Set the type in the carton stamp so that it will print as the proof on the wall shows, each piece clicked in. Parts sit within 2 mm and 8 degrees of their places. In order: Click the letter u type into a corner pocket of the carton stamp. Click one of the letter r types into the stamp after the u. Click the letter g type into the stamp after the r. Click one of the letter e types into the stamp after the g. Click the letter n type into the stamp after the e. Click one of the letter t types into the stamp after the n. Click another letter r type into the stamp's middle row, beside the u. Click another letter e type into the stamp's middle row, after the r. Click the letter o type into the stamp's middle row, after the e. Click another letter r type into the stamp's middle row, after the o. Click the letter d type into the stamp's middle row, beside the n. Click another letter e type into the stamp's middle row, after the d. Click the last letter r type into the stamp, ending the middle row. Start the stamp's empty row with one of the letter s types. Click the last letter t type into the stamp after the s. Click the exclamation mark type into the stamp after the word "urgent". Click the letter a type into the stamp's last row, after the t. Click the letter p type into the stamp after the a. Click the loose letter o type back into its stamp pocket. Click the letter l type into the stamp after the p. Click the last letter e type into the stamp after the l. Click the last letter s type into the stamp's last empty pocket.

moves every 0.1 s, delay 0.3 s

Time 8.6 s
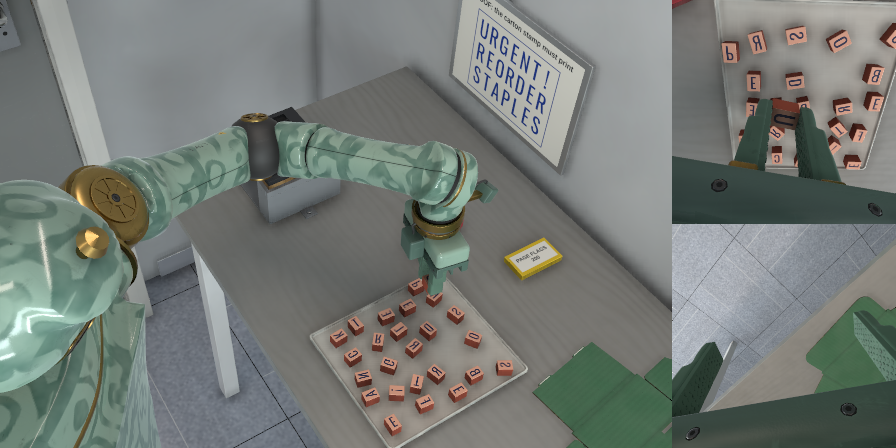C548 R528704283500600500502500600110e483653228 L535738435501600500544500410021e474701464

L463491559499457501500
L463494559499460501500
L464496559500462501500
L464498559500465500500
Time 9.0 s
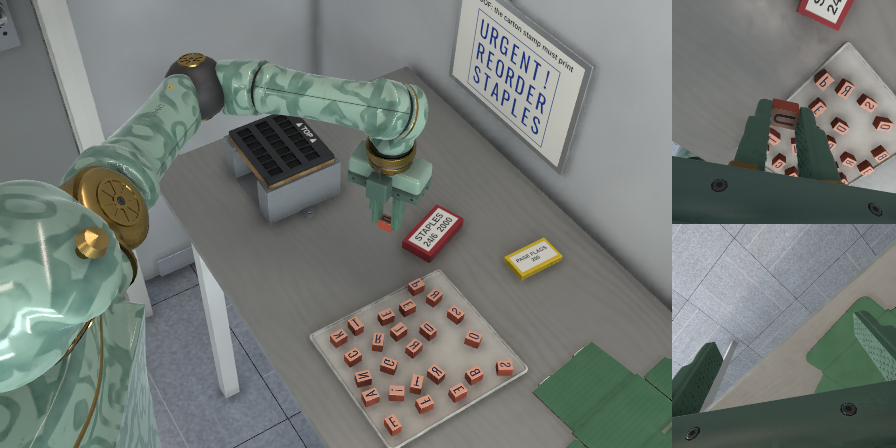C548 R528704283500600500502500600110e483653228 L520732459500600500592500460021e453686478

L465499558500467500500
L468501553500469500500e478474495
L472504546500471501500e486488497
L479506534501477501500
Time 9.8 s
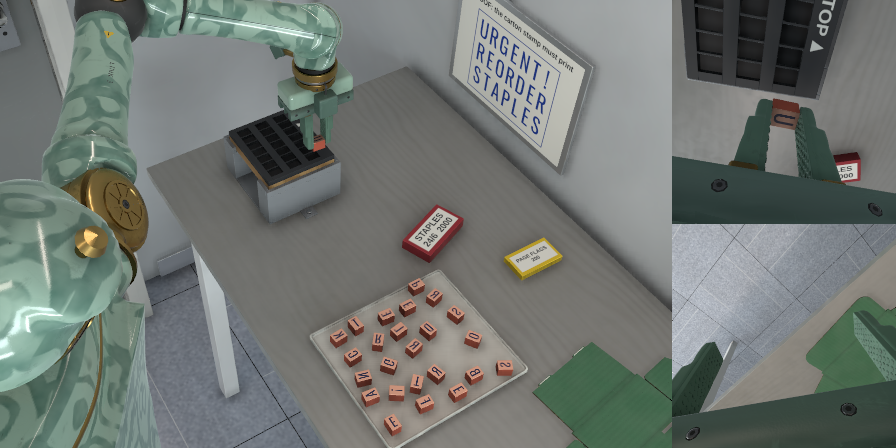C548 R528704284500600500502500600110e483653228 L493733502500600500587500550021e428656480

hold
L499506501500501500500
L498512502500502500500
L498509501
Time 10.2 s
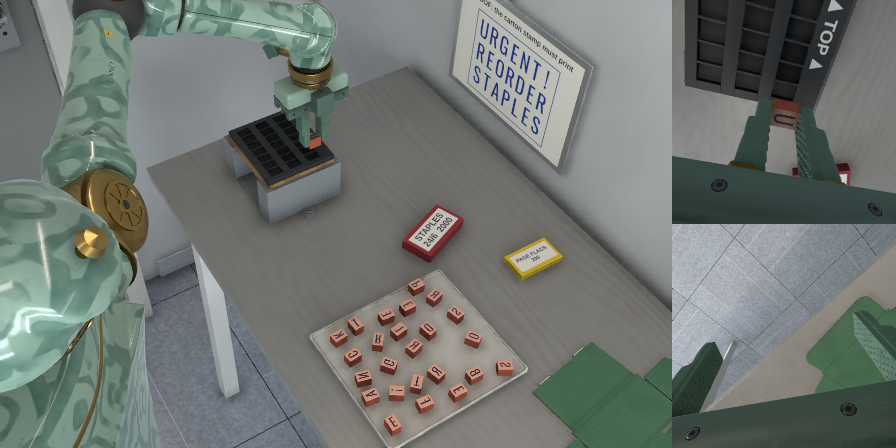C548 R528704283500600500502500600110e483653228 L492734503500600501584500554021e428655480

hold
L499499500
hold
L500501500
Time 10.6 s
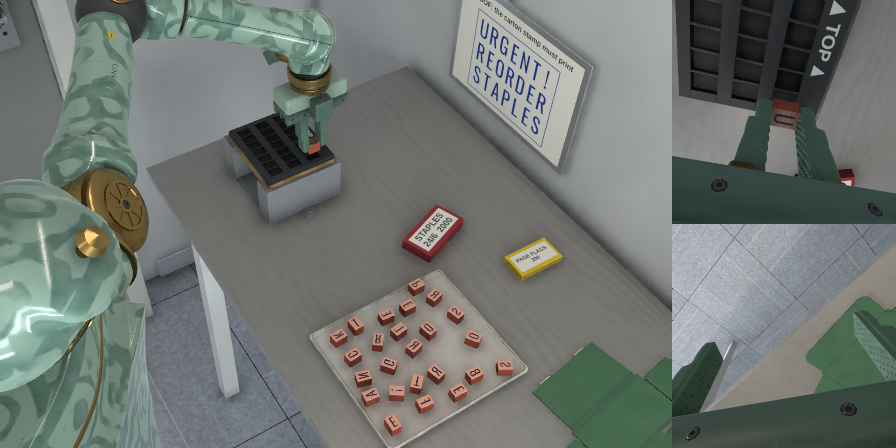C548 R528704284500600500502500600110e483653228 L492737504500600500585500552021e428656480

L500504500
L499507501
L499509501
L499510500
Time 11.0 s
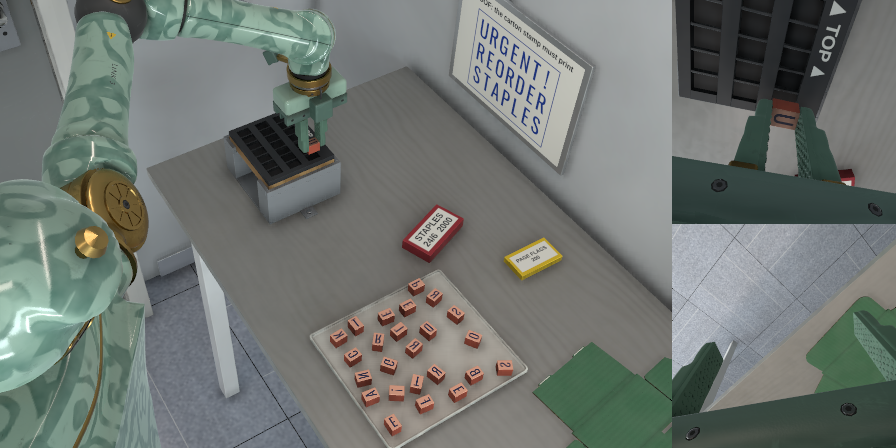C548 R528704283500600500502500600110e483653228 L492737504500600500585500552021e428656480

L499512500
L500512500
L500509500
L499507500
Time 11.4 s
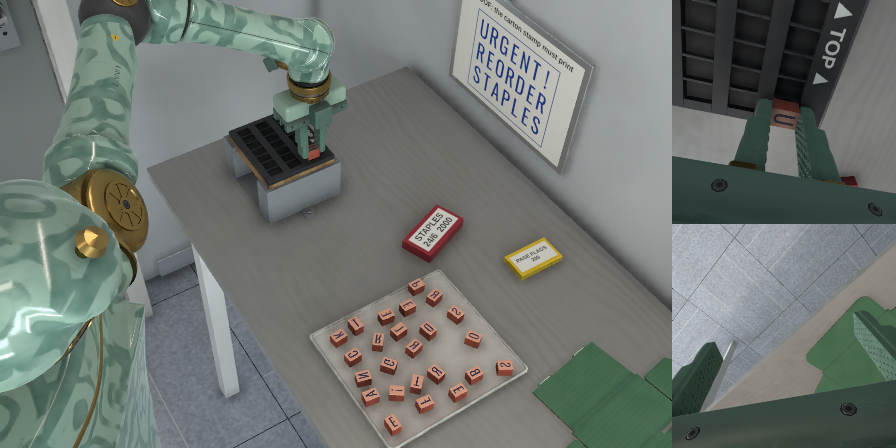C548 R528704283500600500502500600110e483653228 L491741504500600500585500552021e429658480

L499504500
L499500500
hold
hold
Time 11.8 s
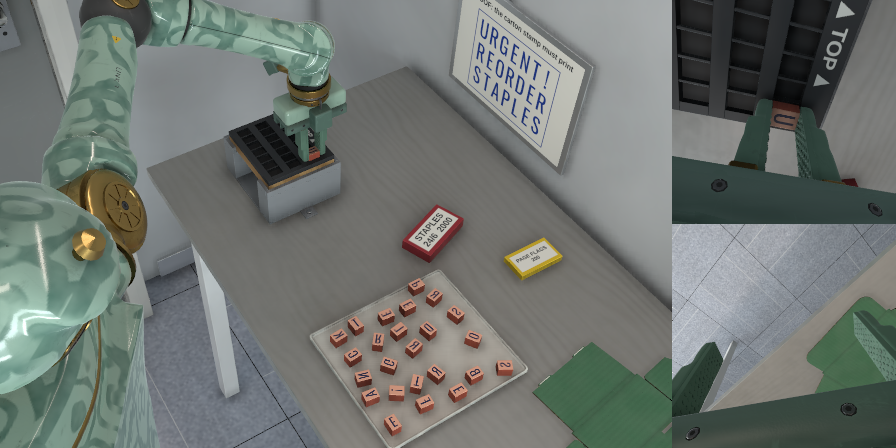C548 R528704283500600500502500600110e483653228 L492742504500600501585499552021e430659480

hold
hold
L499500500499500500510
L499500500499500500506
L500499500
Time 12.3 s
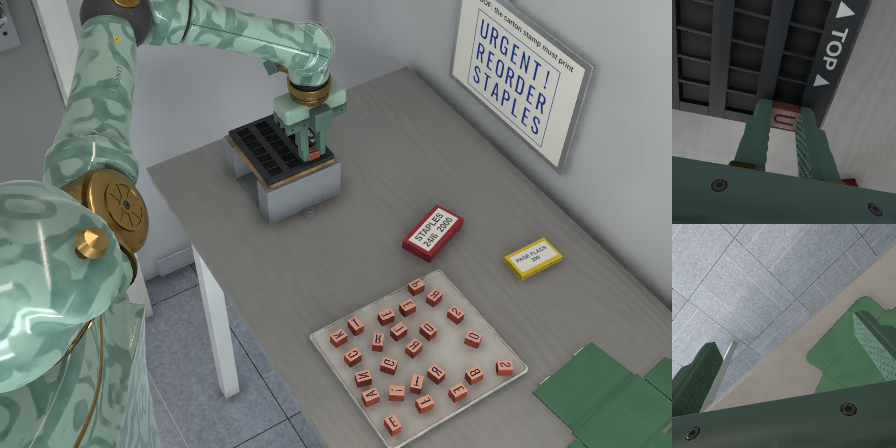C548 R528704283500600500502500600110e483653228 L492742504500600501585499552021e429658480

hold
L500493500
L500482500
L506479491500499500500
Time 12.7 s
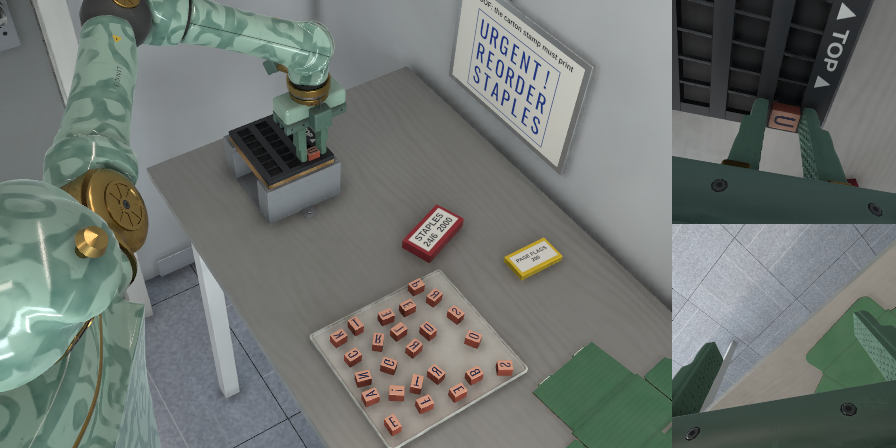C548 R528704283500600500502500600110e483653228 L491742504500600500585500552027e429658480

L517487476500498500500
L528498461500496500500
L536504451500494500500
L540508447500493501500
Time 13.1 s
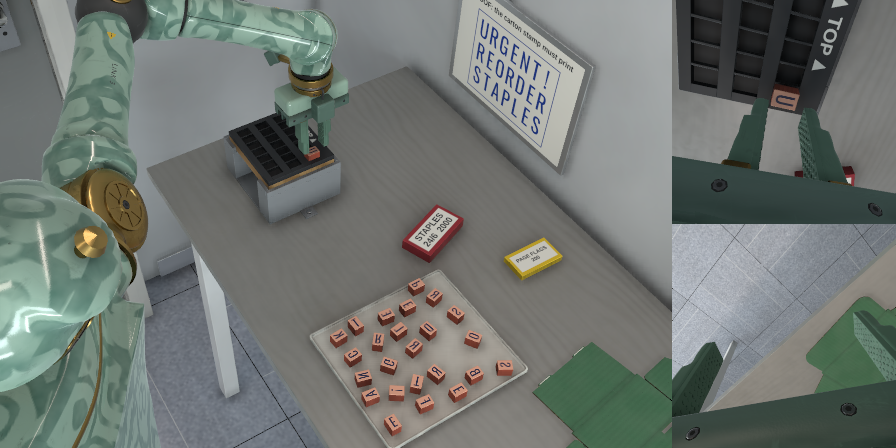C548 R528704283500600500502500600110e483653228 L493736501500600500585500553027e428656480

L541511446500493500500
L540513446499493500500
L540514446499493500500e540560489
L541515446500493500500
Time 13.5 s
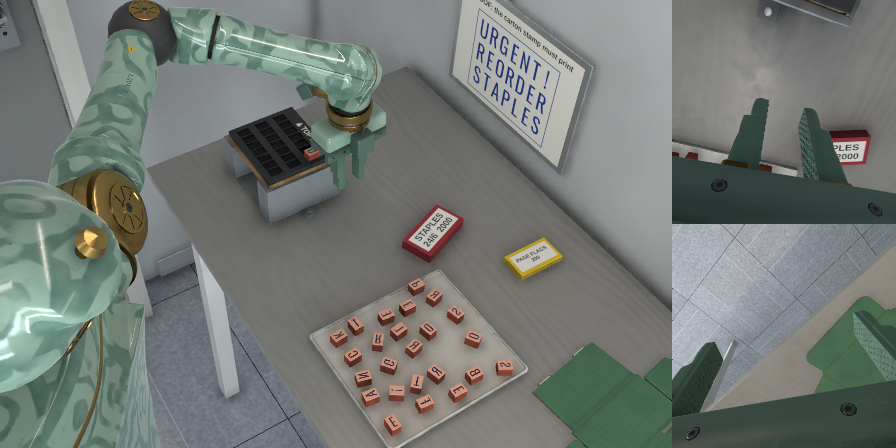C548 R528704283500600500502500600110e483653228 L509738481499600500580500560027e437666481

L541516446500493499500
L538517450500493499500
L533517455500493500500
L525516465500493500500
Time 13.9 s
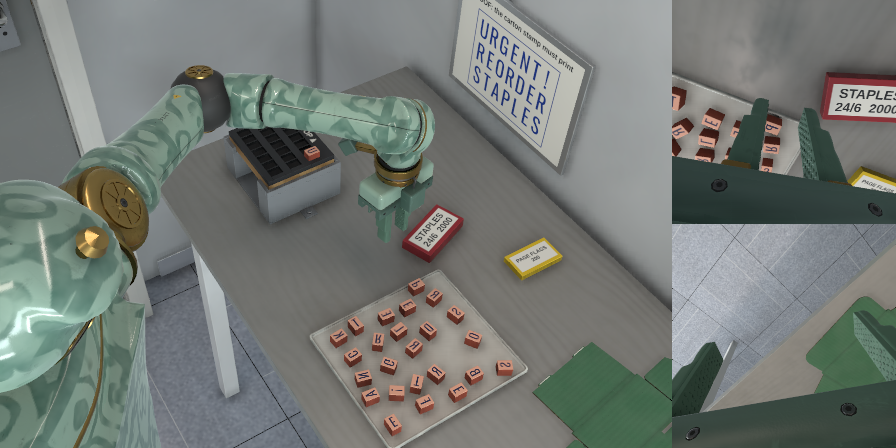C548 R528704283500600500502500600110e483653228 L529746455500600500573500569027e459695474

L516516477500495500500
L508512488500497499500
hold
L500501500
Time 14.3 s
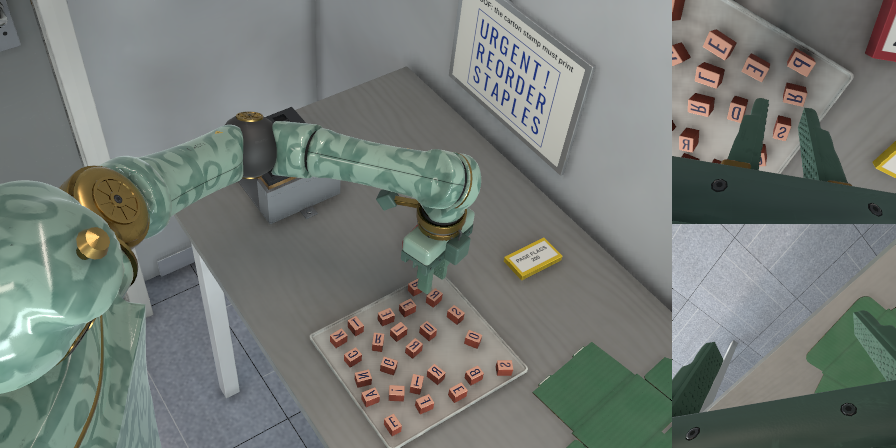C548 R528704283500600500502500600110e483653228 L540752441499600500567500575027e471702466

hold
hold
hold
L499507510500502500500
L499514519500504500500
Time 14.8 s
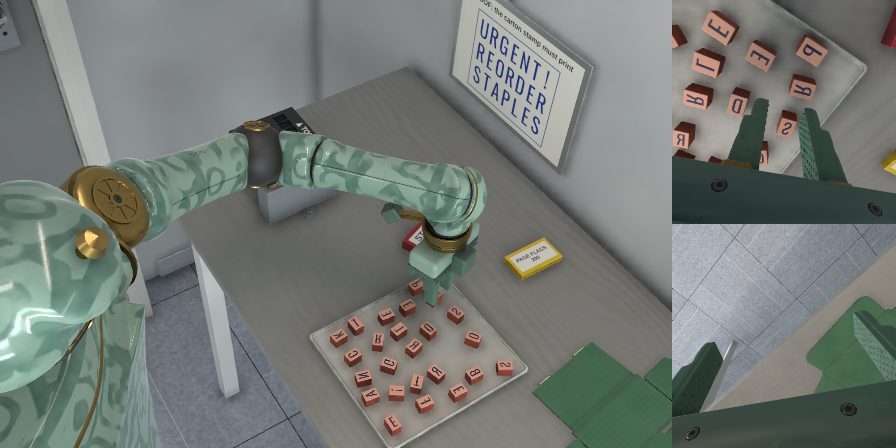C548 R528704283500600500502500600110e483653228 L541754439500600500565500576027e473704463

L499514515
L499510506
L499509500
L499510500
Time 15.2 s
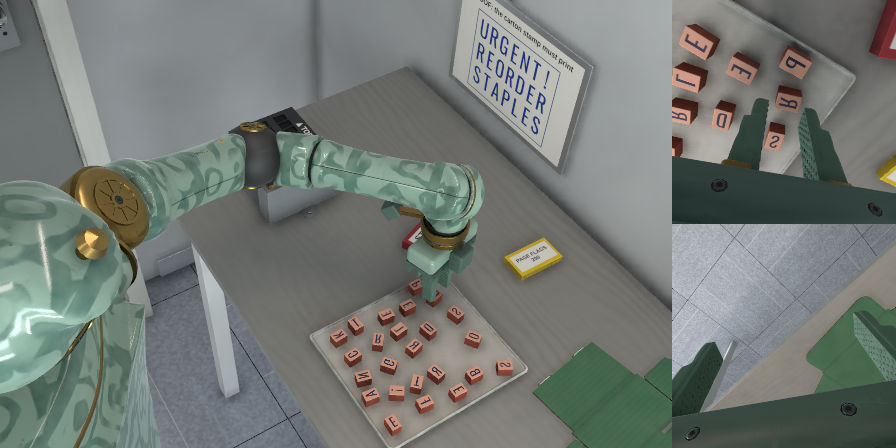C548 R528704283500600500502500600110e483653228 L541758444500600500568500573027e472705464

L500509500
L500506500
hold
hold
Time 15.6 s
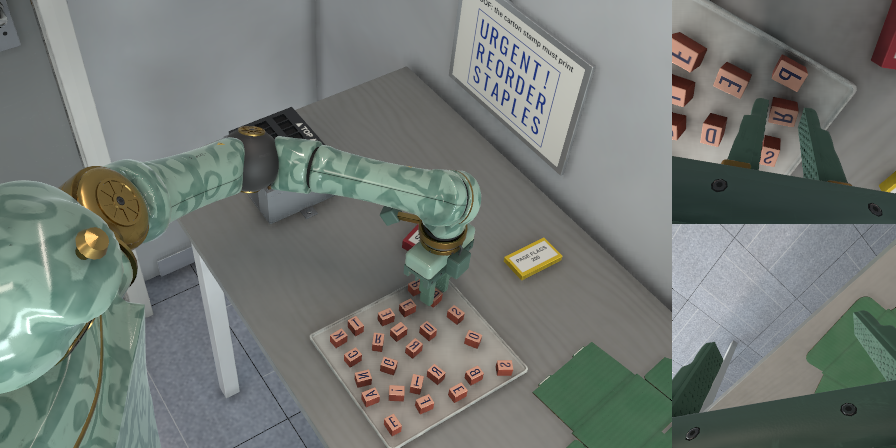C548 R528704283500600500502500600110e483653228 L541762444500600500568500573027e471707463

L500500500500500500473
L500500500
hold
hold
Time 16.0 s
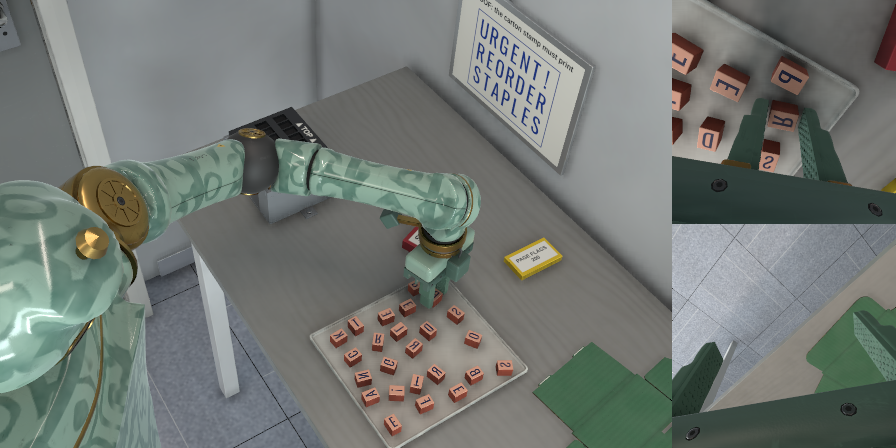C548 R528704283500600500502500600110e483653228 L541764444500600500568500573025e471708463

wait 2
L499486500
L498473501
L494464506500501500500
L489462514500503500500
L479464526500504500500
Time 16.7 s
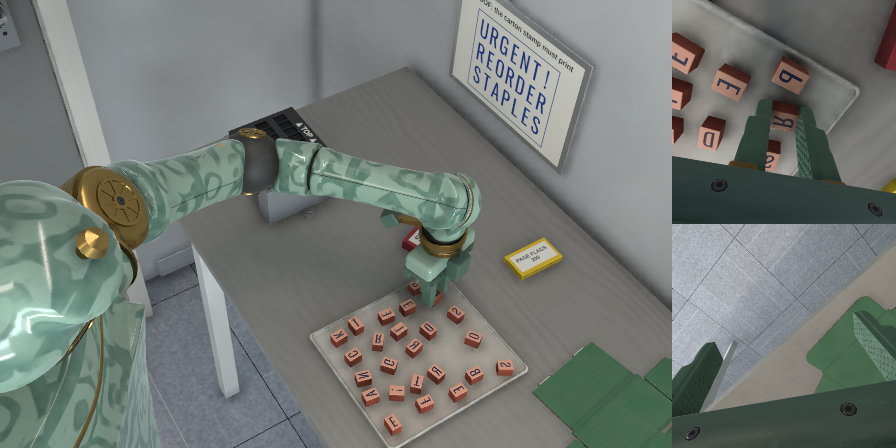C548 R528704283500600500502500600110e483653228 L541762444500600500568500573021e471707463

L469468537500505501500
L463474544500505501500
L462480547500505501500
L461486548500505501500
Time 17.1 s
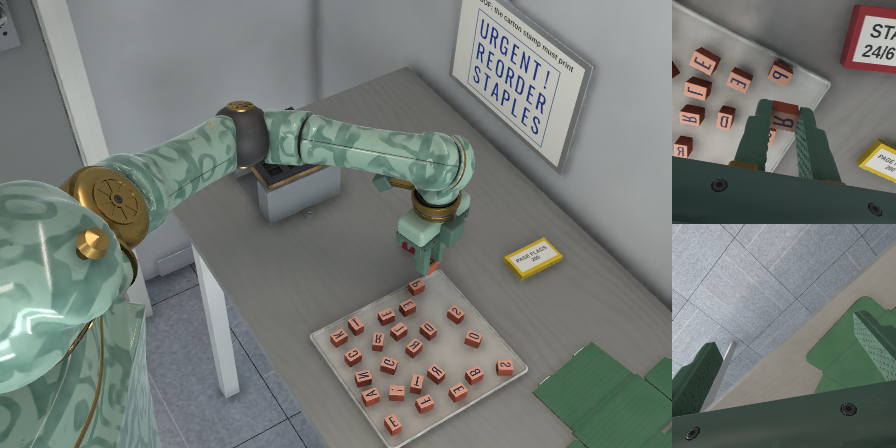C548 R528704283500600500502500600110e483653228 L536747450501600501570499571021e467698470

L460489549499506501500
L460491549500506500500
L461493549500505500500
L461496549500505500500
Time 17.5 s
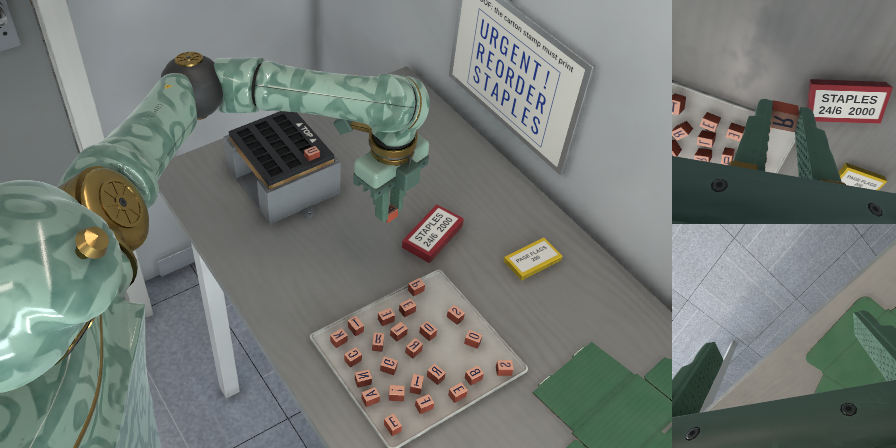C548 R528704283500600500502500600110e483653228 L521738469500600500575500566021e449683480

L461498549500505500500
L464499545501505500500
L469501539501505500500
L477503528500504500500
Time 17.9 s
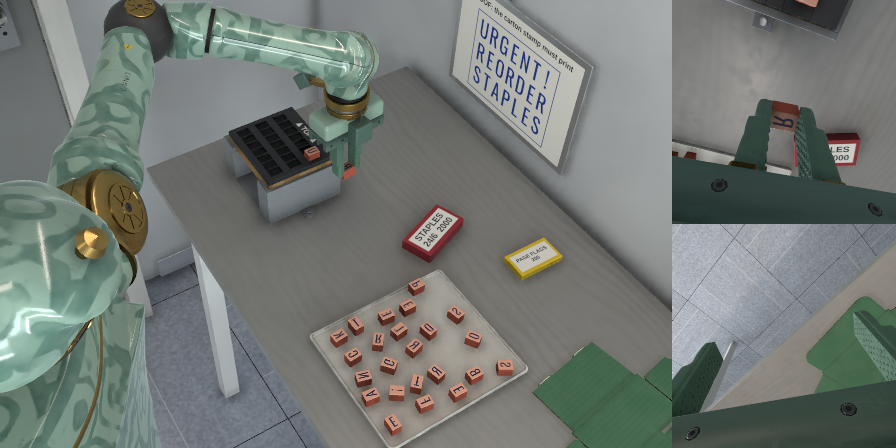C548 R528704283500600500502500600110e483653228 L504735490500600500581500559021e434662481

L485504518500503500500
L492503509
hold
hold
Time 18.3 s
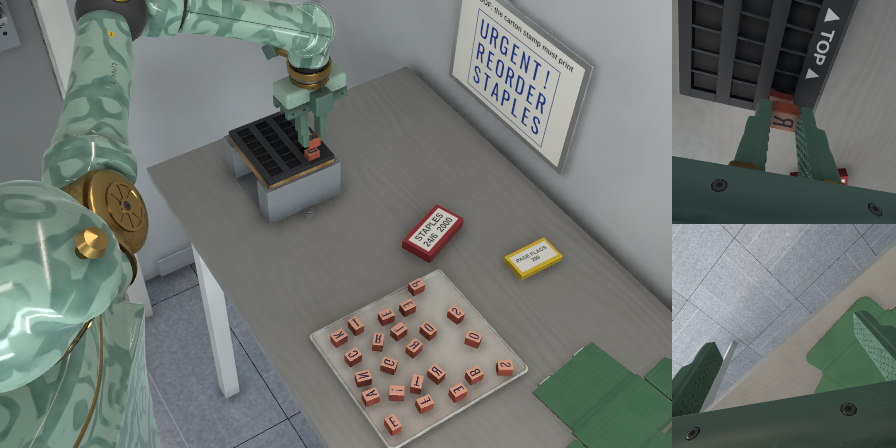C548 R528704283500600500502500600110e483653228 L491736506500600500584500554021e428656480

hold
hold
L500505499
L500511499500501500500
L500512500
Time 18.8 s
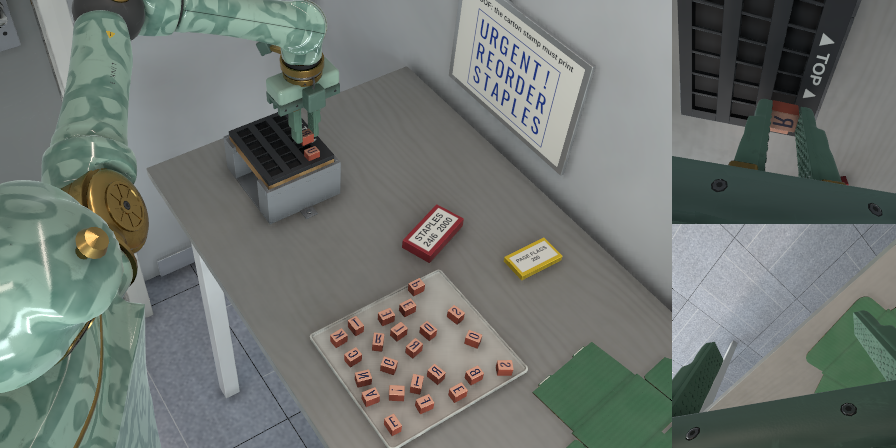C548 R528704283500600500502500600110e483653228 L489736509500600500585500552021e428655480

L500511500
L499512500
L499512500
L500509500
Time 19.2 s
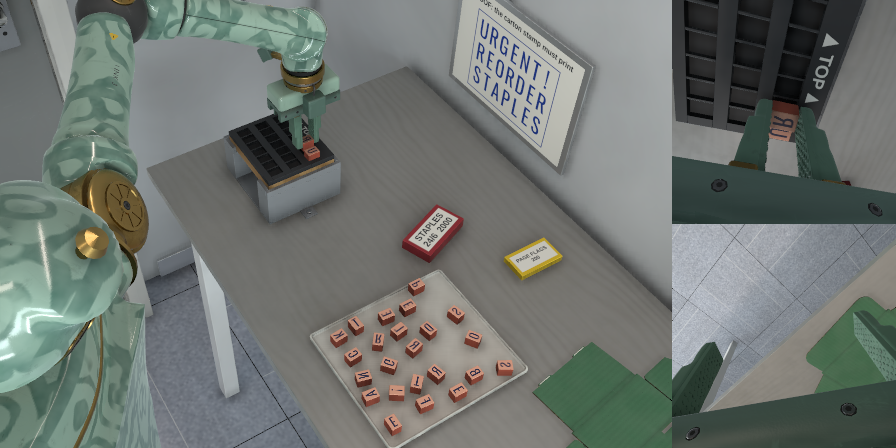C548 R528704283500600500502500600110e483653228 L489740509500600500586500552021e429658480

L500508500
L500504500
L500501500
L500500500
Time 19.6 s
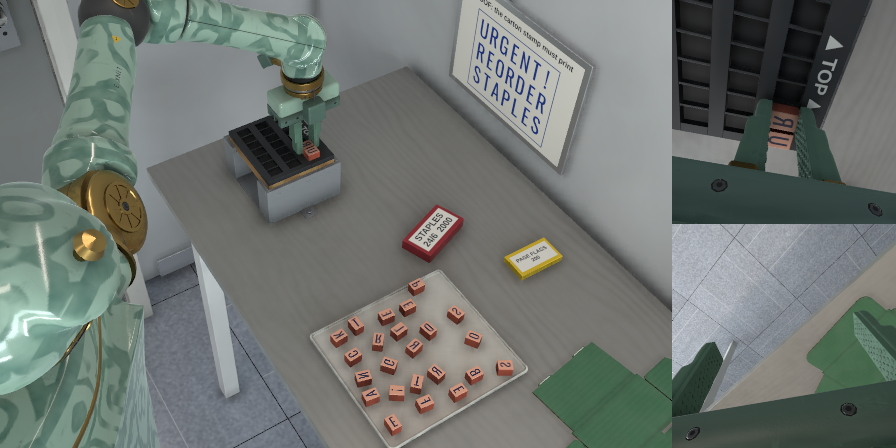C548 R528704283500600500502500600110e483653228 L489742508500600500586500552021e429658480

hold
hold
L500500500500500500510
L500500500500500500506
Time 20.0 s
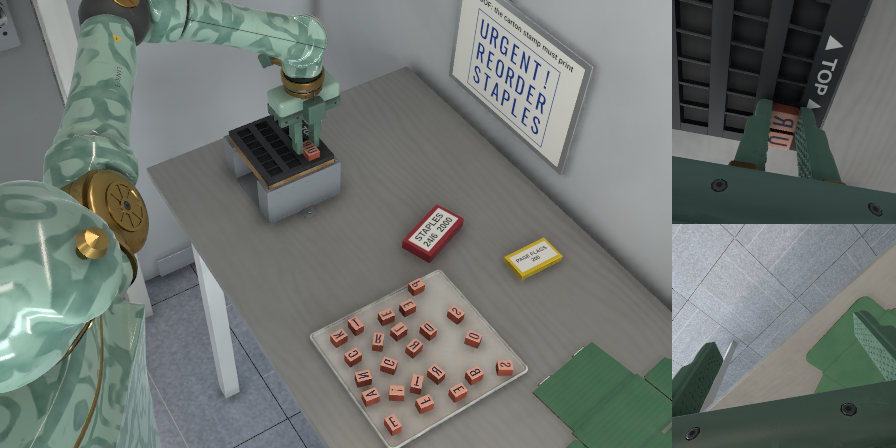C548 R528704283500600500502500600110e483653228 L489742508500600500586500552021e429658480

hold
hold
L499497500
L499488500
L500479497500501500500
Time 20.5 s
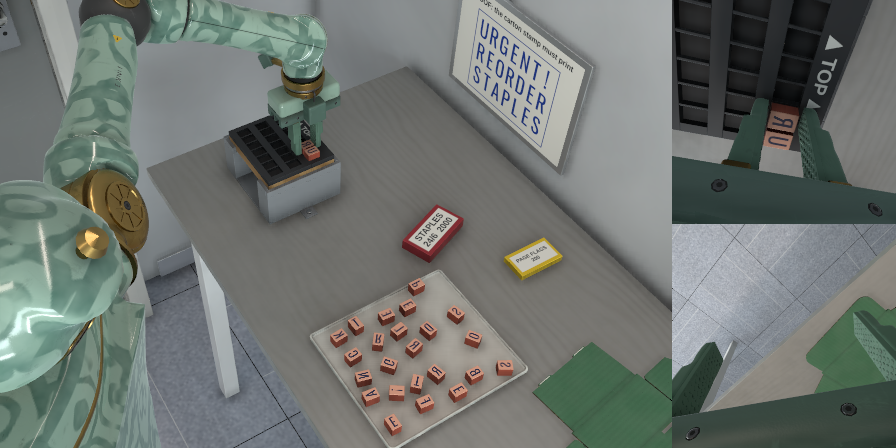C548 R528704283500600500502500600110e483653228 L489743508500600500586500552027e429658480

L505482482500506500500
L511491465500513500500
L516499452500521500500
L519503444500526500500
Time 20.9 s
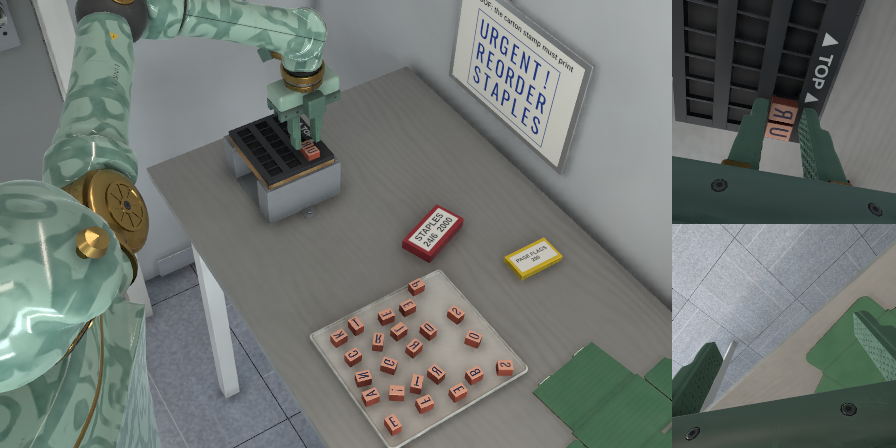C548 R528704284500600500502500600110e483653228 L489738508500600500586500551027e428656480

L520506441500526500500
L519507440500525500500
L519508440500523500500
L519509440499521500500
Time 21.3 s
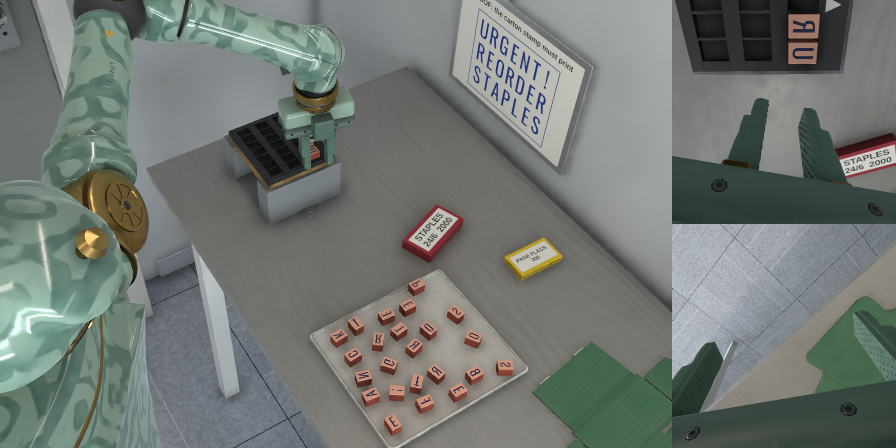C548 R528704283500600500502500600110e483653228 L495737489500600500597500526027e429656480

L520510441499518500500
L520511441500516500500
L520511442500513499500e537553491
L520512441500511499500e541548485
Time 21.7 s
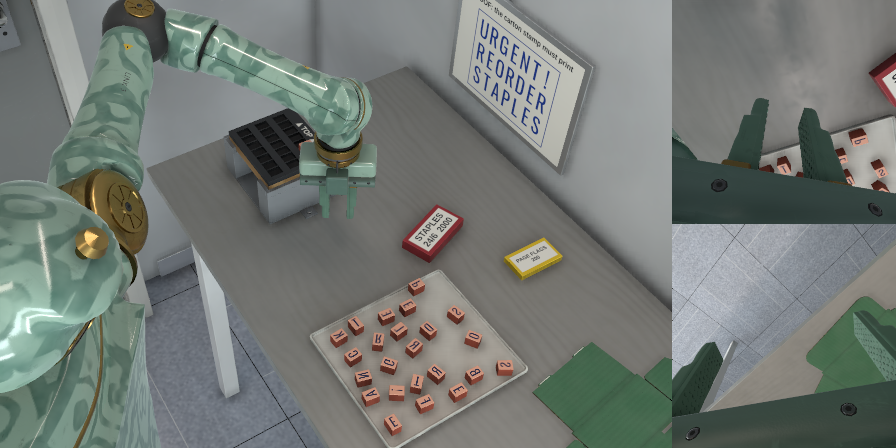C548 R528704283500600500502500600110e483653228 L504740464500600500600500492027e437666481

L520512441500508500500e544544479
L519513442499506500500e543540474
L517513448499504500500
L514514456500503500500
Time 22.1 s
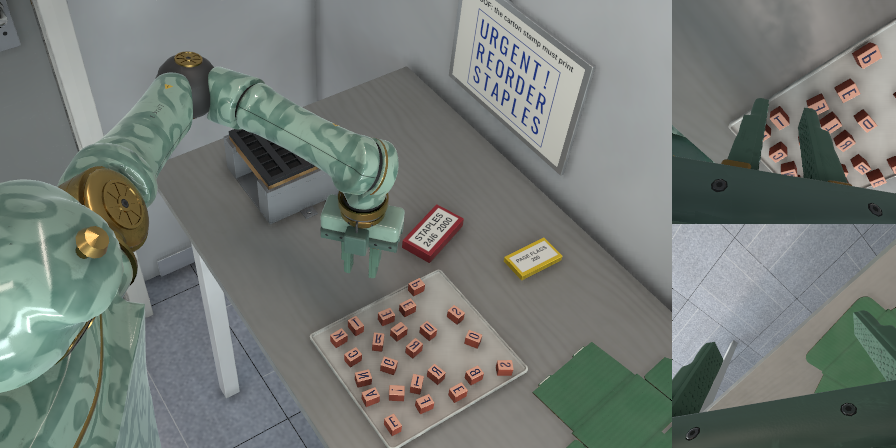C548 R528704284500600500502500600110e483653228 L513745439500600501596500472027e452688478

L510513468500502499500
L506511480
L502507491
hold
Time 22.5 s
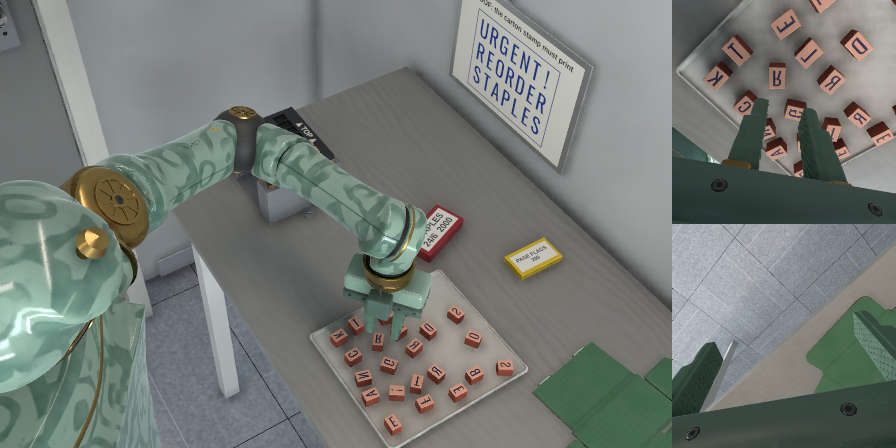C548 R528704283500600500502500600110e483653228 L521752415499600500593501464027e471704465

L500500500
hold
L500501501
L500510503
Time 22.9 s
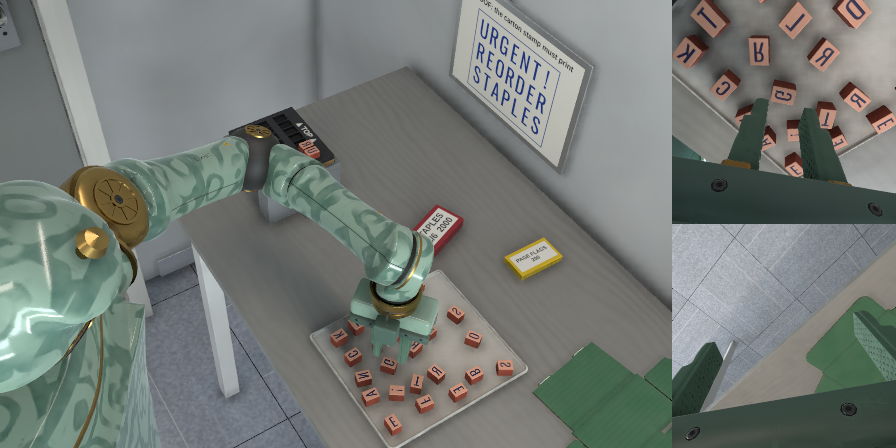C548 R528704283500600500502500600110e483653228 L522755411500600500593500464027e472706463

L500519505
L499519504
L499514501500500500500
L500509500
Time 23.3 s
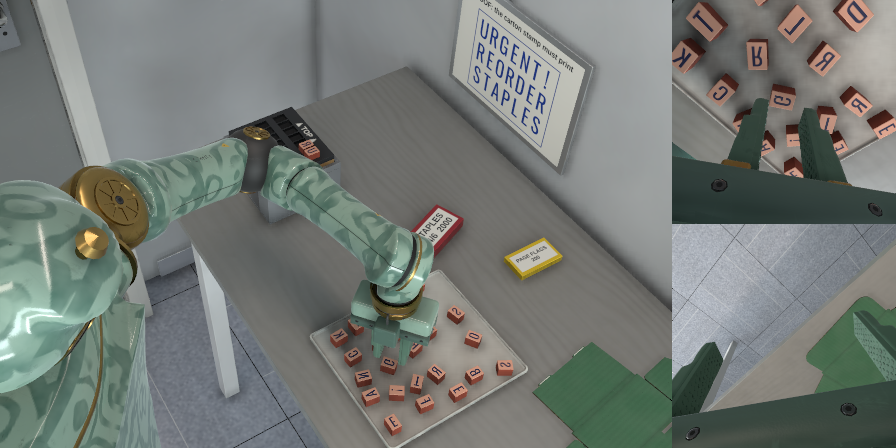C548 R528704283500600500502500600110e483653228 L523757412500600500593500464027e472707463

L500506500
hold
hold
L500499500500500500473
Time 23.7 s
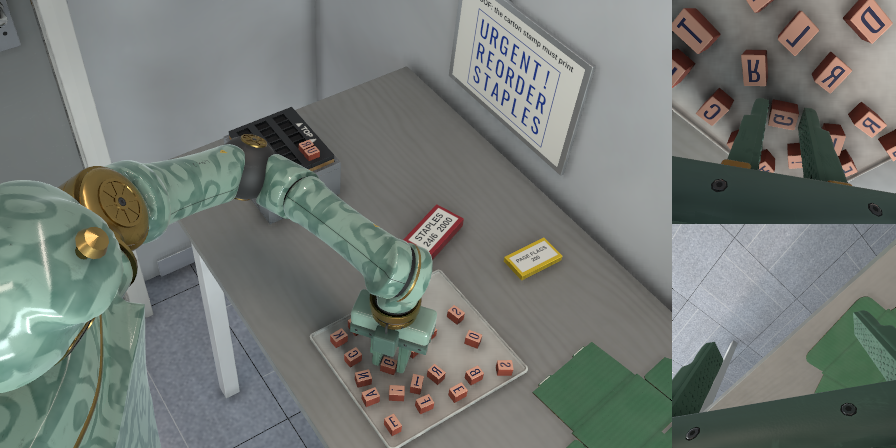C548 R528704283500600500502500600110e483653228 L522763413500600500593500464027e470710462

hold
hold
hold
hold
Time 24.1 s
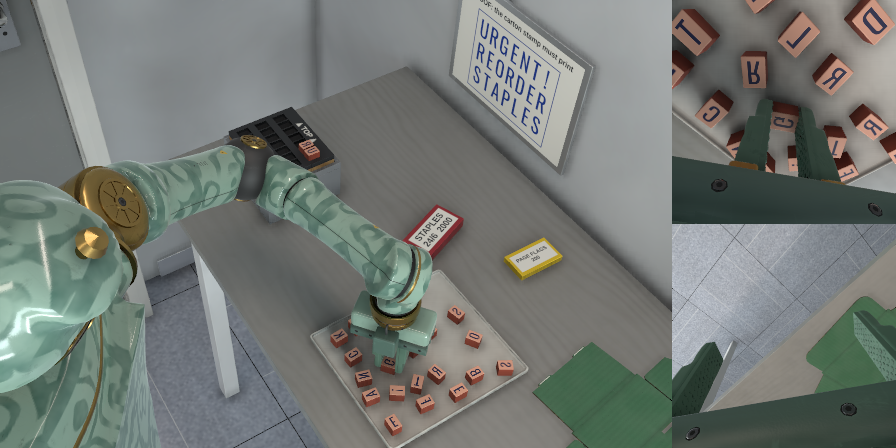C548 R528704283500600500502500600110e483653228 L523764413500600500593500464021e470710462

hold
L499487500
L499473501500499500500
L497464506500494500500
L494461514500488500500
L489461528500482501500
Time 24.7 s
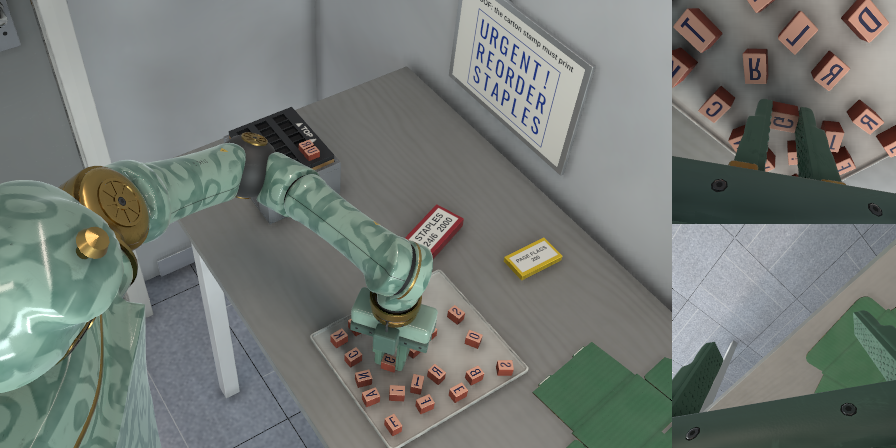C548 R528704283500600500502500600110e483653228 L523760413500600500593500464021e470709463

L484464542500477501500
L481470550500476501500
L480475554500477501500
L479481557500478501500
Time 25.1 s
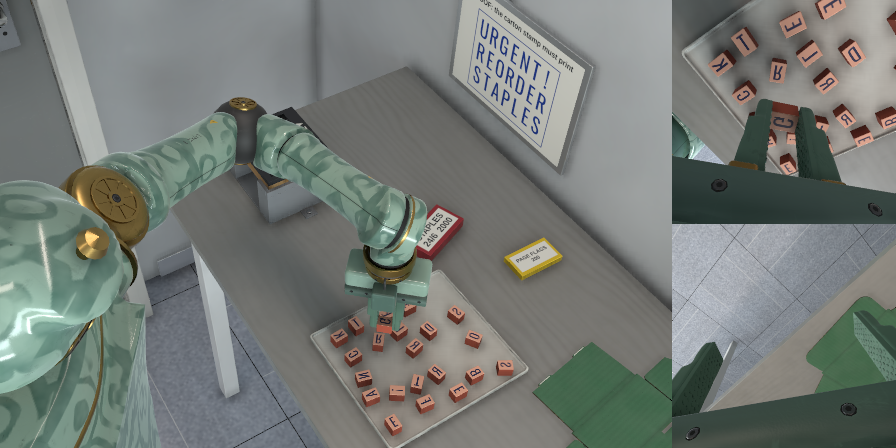C548 R528704283500600500502500600110e483653228 L519744421501600500599499484021e468698469

L479485558500479501500
L479489558500482500500
L479491558500484500500
L479493559500486500500
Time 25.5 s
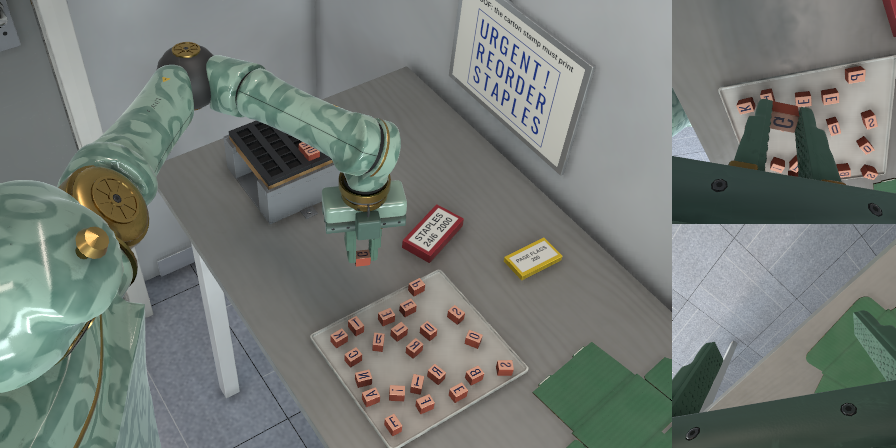C548 R528704283500600500502500600110e483653228 L511734444500600500598500517021e451682479

L479495559500488500500
L479497559501490500500
L479499559501492500500
L479502559501494500500
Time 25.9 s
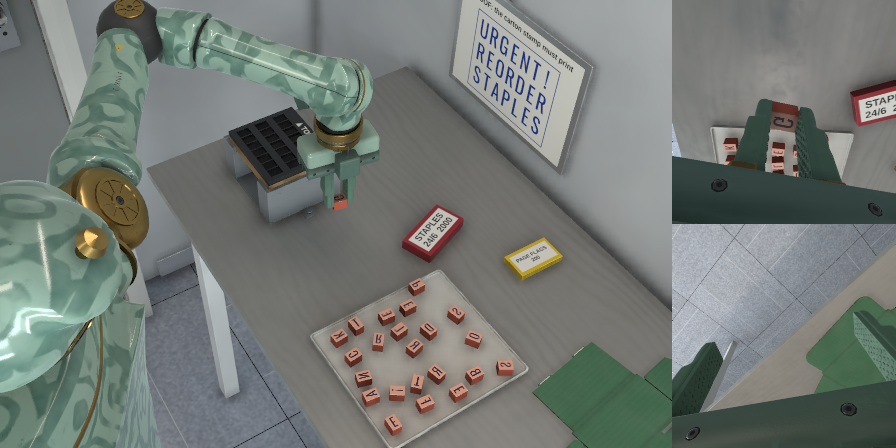C548 R528704283500600500502500600110e483653228 L502731469500600499592500539021e433665481

L480504558500495500500
L481507553501497500500
L484509545501498500500
L489511531
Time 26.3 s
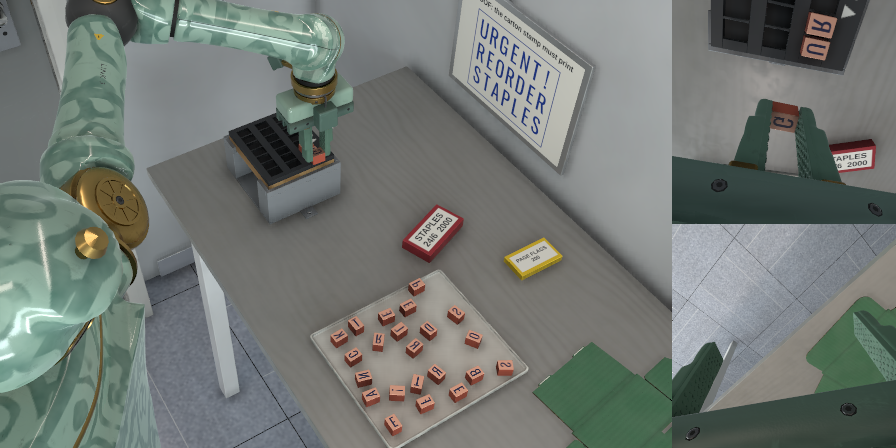C548 R528704283500600500502500600110e483653228 L493731494500600500587500549021e425657480

L494511519501499500500
L497507508
hold
hold
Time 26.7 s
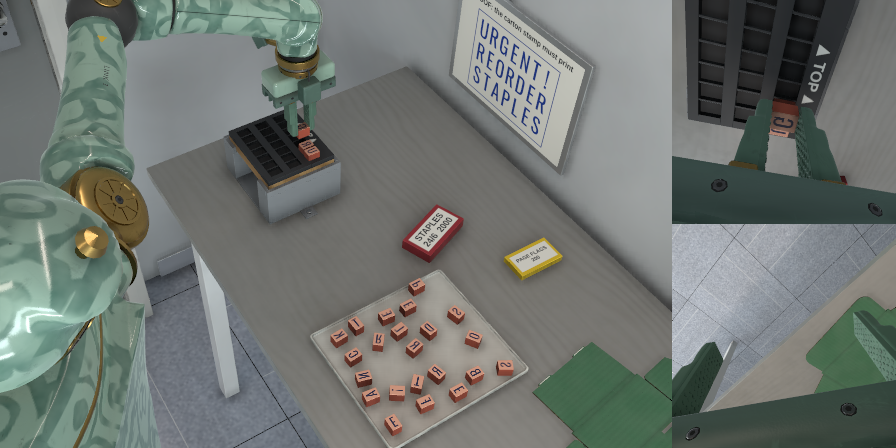C548 R528704283500600500502500600110e483653228 L487735511500600500585500552021e425659480

L500500500
L500500500
hold
hold
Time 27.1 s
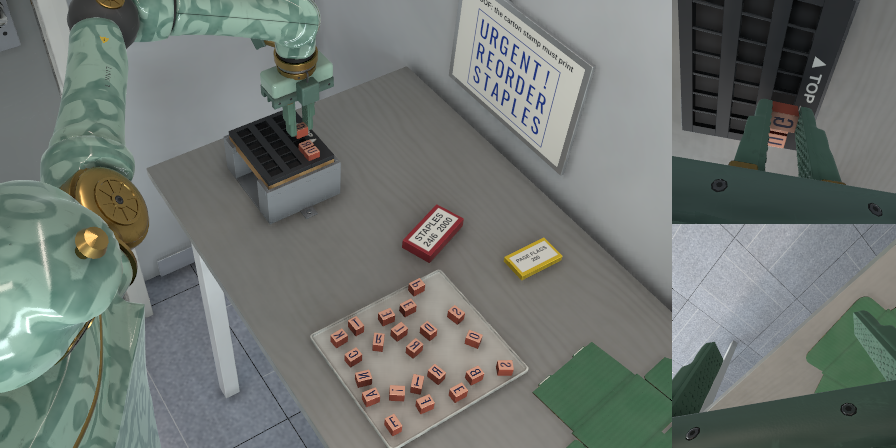C548 R528704283500600500502500600110e483653228 L486736513500600501585500552021e425659480

L499506499
L499512500
L500513500
L500511500
L500512499
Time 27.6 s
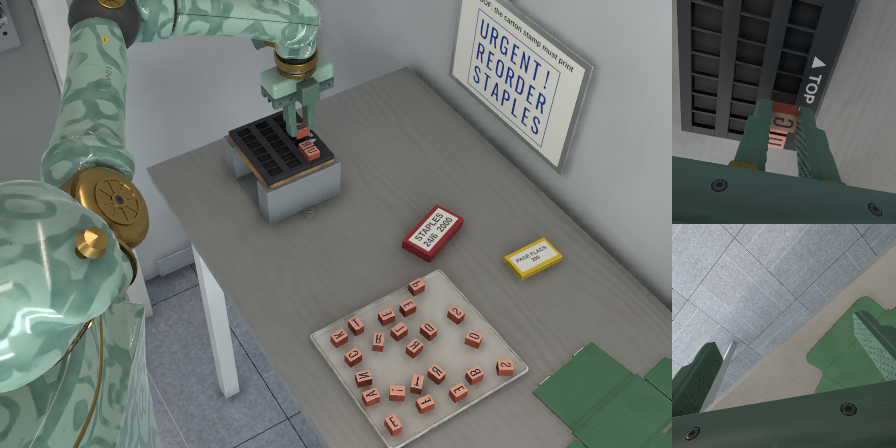C548 R528704283500600500502500600110e483653228 L486737513500600500585500552021e425660480

L500512500
L500509500
hold
L500505500
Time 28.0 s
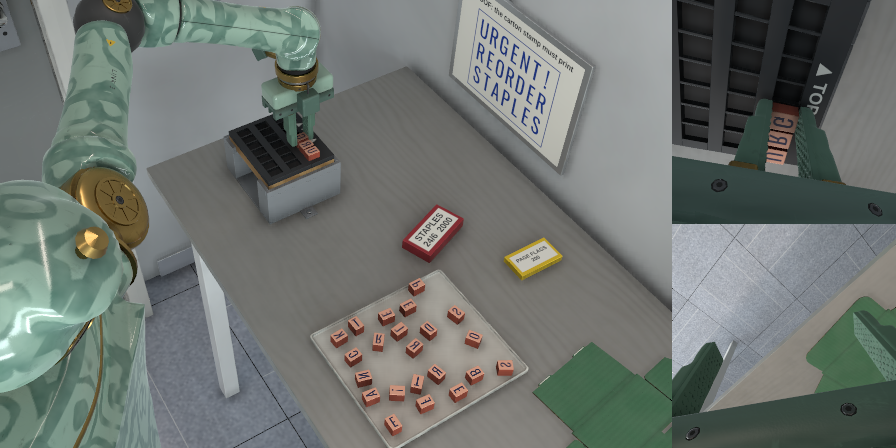C548 R528704283500600500502500600110e483653228 L486742513500600500585500552021e427661481

L500501500
hold
L500500500
hold
